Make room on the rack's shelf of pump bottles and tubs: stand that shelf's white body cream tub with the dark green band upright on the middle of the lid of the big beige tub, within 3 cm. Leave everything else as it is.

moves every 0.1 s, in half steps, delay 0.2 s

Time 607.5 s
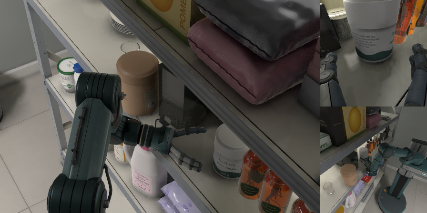C545 R525744453598514485485500401106t500437622i510562623m490562623e466683439

R551512490
R546510490
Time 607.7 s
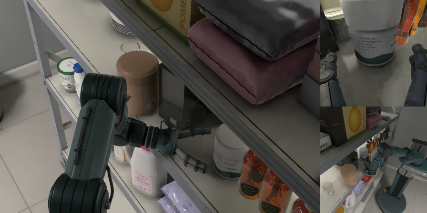C545 R528745452598514485485500401106t500437622i510562623m490562623e469684439

R539506491
R535504491
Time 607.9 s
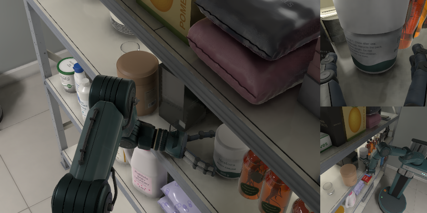C545 R534747451598514485485500401106t500437622i510562623m490562623e474686439

R535502491
R532502492
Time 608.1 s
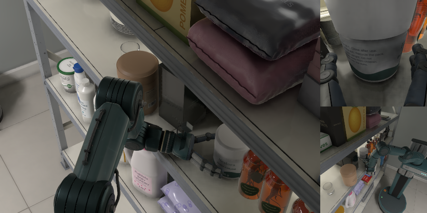C545 R538748451598514485485500401106t500437622i510562623m490562623e477687438

R526500492
R514498493
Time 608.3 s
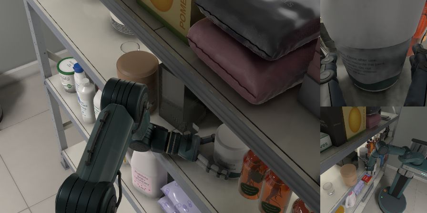C545 R543748450598514485485500401106t500437622i510562623m490562623e480687437

R504498495
hold
